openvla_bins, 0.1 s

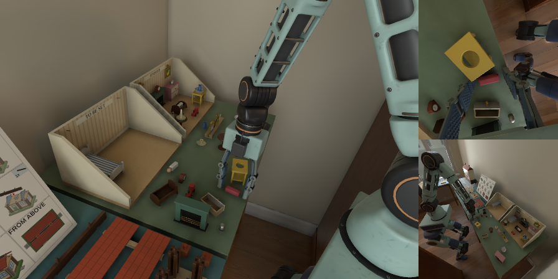R 70 129 752, -14 84 52, 88 34 -33, 63. Base. Camera 557, 10 -81 -58

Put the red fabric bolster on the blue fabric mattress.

128 128 128 128 128 128 72 128 128 128
